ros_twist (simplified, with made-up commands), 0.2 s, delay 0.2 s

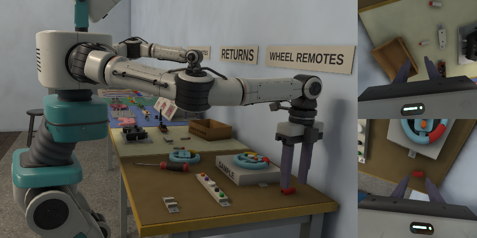R 520 -548 40, 0 0 -100, 100 4 0, 57. L 548 71 95, 0 0 -100, -96 27 0, 48. Base. Camera -132 -1104 379, 45 86 -22, 89 -46 4

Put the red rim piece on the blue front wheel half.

right_twist: {linear: {x: 0.000, y: -0.001, z: -0.043}, angular: {x: 0.00, y: 0.00, z: 0.00}}
right_gripper: {position: 0.057}
left_twist: {linear: {x: 0.000, y: 0.000, z: 0.000}, angular: {x: 0.00, y: 0.00, z: 0.00}}
left_gripper: {position: 0.048}
cmd_vel: {linear: {x: 0.000, y: 0.000}, angular: {z: 0.00}}
